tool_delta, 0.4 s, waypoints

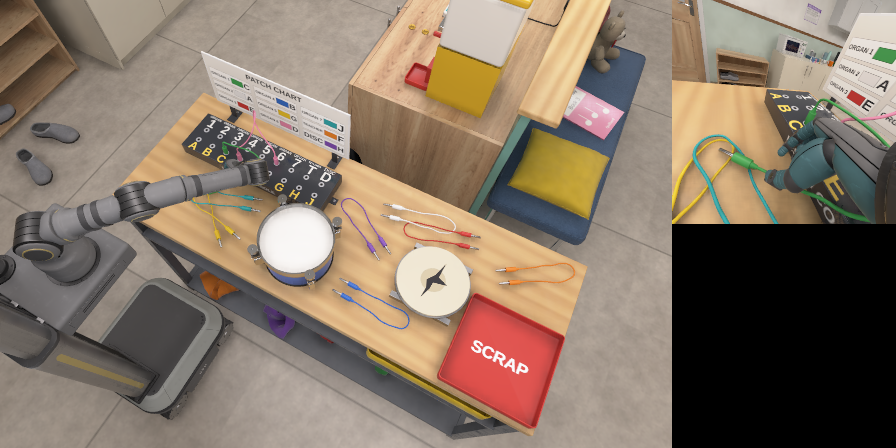R -345 1210 763, -45 88 -13, -28 0 96, 13, tips 13 21 105, 13 58 105, 5 37 62. Base. Camera 1259, 0 89 45, 100 0 0

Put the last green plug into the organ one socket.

R526499537500485501501t500500500i499500500m500500500 B500500500
